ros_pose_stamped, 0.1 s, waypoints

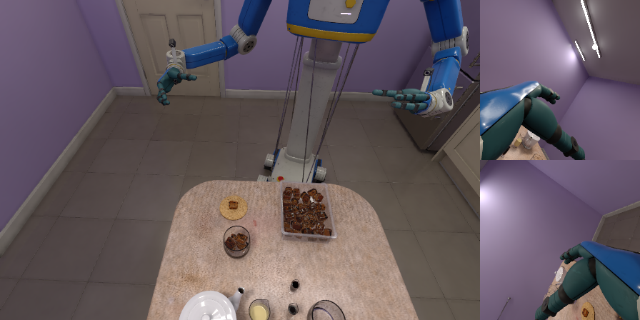R 475 -398 340, 47 87 14, 87 -42 -25, 96, tips 15 -12 123, 21 106 124, 4 106 125. L 408 190 399, 23 -97 7, -89 -24 -39, 96, tips 15 12 123, 21 -106 124, 4 -106 125. Base. Camera 1049 17 740, -64 -23 -73, -34 94 0
right_pose: {position: {x: 0.4751, y: -0.3975, z: 0.3401}, orientation: {x: -0.600, y: -0.263, z: -0.593, w: 0.468}}
right_gripper: {position: 0.0960}
right_thumb: {thumb_x: 0.0150, thumb_y: -0.0120, thumb_z: 0.1231}
right_index: {index_x: 0.0212, index_y: 0.1056, index_z: 0.1243}
right_middle: {middle_x: 0.0040, middle_y: 0.1063, middle_z: 0.1253}
left_pose: {position: {x: 0.4083, y: 0.1897, z: 0.3990}, orientation: {x: 0.443, y: -0.521, z: 0.651, w: 0.330}}
left_gripper: {position: 0.0960}
left_thumb: {thumb_x: 0.0151, thumb_y: 0.0119, thumb_z: 0.1231}
left_index: {index_x: 0.0212, index_y: -0.1056, index_z: 0.1243}
left_middle: {middle_x: 0.0041, middle_y: -0.1061, middle_z: 0.1253}
base: {forward: 0.0000, left: 0.0000, turn_left: 0.000}

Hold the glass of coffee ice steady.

right_pose: {position: {x: 0.4739, y: -0.3947, z: 0.3418}, orientation: {x: -0.600, y: -0.264, z: -0.593, w: 0.468}}
left_pose: {position: {x: 0.4073, y: 0.1927, z: 0.3989}, orientation: {x: 0.443, y: -0.521, z: 0.651, w: 0.330}}
base: {forward: 0.0149, left: -0.0116, turn_left: 0.000}
